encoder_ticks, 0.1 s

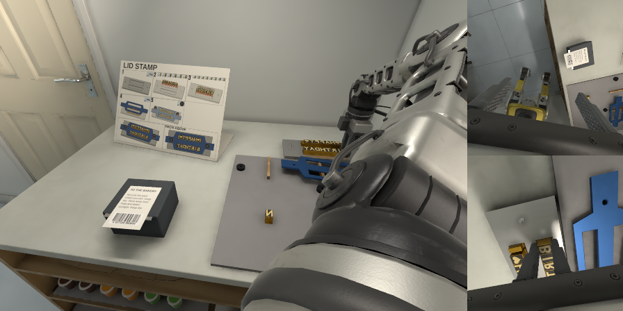R joints 25 110 -79 56 -41 64 -93, 121 -753 898, 0 0 -100, -48 88 0, 21. L joints 150 -12 -130 45 -16 106 -135, 402 -42 1276, 0 0 -100, 0 -100 0, 110. Torso joints 390. Base. Head -55 35. Camera 91 -72 1280, 47 -67 -58, -82 -58 0
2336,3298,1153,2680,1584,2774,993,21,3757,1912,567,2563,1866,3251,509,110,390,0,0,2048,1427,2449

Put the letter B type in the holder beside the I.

2335,3288,1156,2666,1582,2777,991,12,3755,1910,567,2560,1866,3252,509,110,390,0,0,2048,1427,2449
